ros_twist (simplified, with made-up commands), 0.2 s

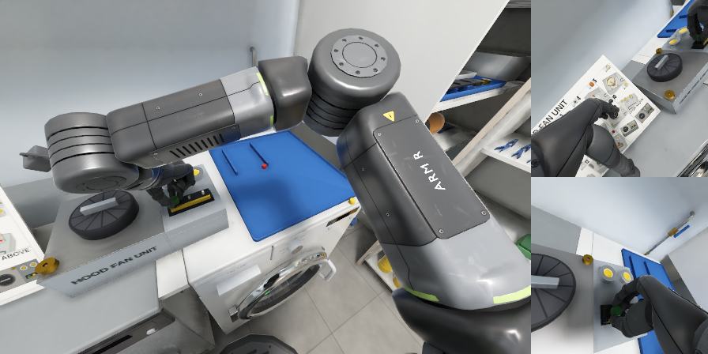R 461 67 126, 0 0 -100, 93 -37 0, 11, tips 15 33 124, 24 60 125, 6 59 125, -10 40 64, -21 39 58. L 331 422 204, 0 0 -100, -100 9 0, 96, tips 15 12 123, 21 -106 124, 4 -106 125, -13 -107 122, -28 -104 102. Base. Head -20 35. Camera 142 -27 445, 69 -28 -67, -34 -94 5

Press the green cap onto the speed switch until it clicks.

right_twist: {linear: {x: -0.001, y: 0.001, z: 0.001}, angular: {x: 0.00, y: 0.00, z: 0.00}}
right_gripper: {position: 0.000}
right_thumb: {thumb_x: 0.000, thumb_y: 0.000, thumb_z: 0.000}
right_index: {index_x: 0.000, index_y: 0.000, index_z: 0.000}
right_middle: {middle_x: 0.000, middle_y: 0.000, middle_z: 0.000}
right_ring: {ring_x: 0.000, ring_y: 0.000, ring_z: -0.009}
right_little: {little_x: 0.000, little_y: 0.000, little_z: 0.000}
left_twist: {linear: {x: 0.000, y: 0.000, z: 0.000}, angular: {x: 0.00, y: 0.00, z: 0.00}}
left_gripper: {position: 0.096}
left_thumb: {thumb_x: 0.000, thumb_y: 0.000, thumb_z: 0.000}
left_index: {index_x: 0.000, index_y: 0.000, index_z: 0.000}
left_middle: {middle_x: 0.000, middle_y: 0.000, middle_z: 0.000}
left_ring: {ring_x: 0.000, ring_y: 0.000, ring_z: 0.000}
left_little: {little_x: 0.000, little_y: 0.000, little_z: 0.000}
cmd_vel: {linear: {x: 0.000, y: 0.000}, angular: {z: 0.00}}
head: {pan: 0.00, tilt: 0.00}
